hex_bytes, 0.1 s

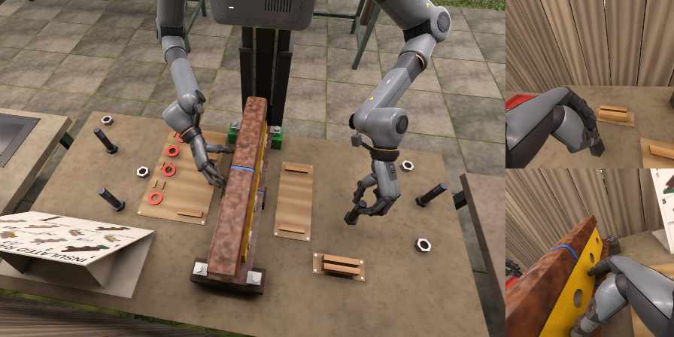R -74 682 414, 86 50 -11, -18 10 -98, 95, tips 17 -10 123, 28 99 125, 6 104 125, -13 40 66. L 292 640 268, -34 92 -21, -45 4 89, 16, tips 16 -29 123, 25 -60 125, 6 -62 124, -14 -42 57. Base. Camera 795, 0 86 51, 100 0 0

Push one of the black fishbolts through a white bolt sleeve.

80080080080080080029C8008008008008008008008008008008008008608488037A376194AFD5800800800800800800800800800800800800800800800
